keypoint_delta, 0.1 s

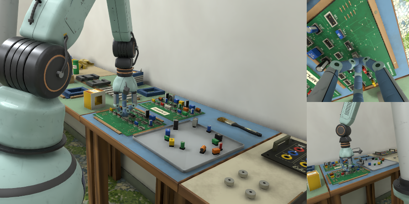R -97 378 996, 1 100 0, -93 1 36, 0, tips 0 -4 145, 5 4 147, -5 4 145. Base. Camera 411, 1 31 95, 100 -3 0

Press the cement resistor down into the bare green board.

R508477494502500498494500501t500491502i507502500m494503502 B500500500
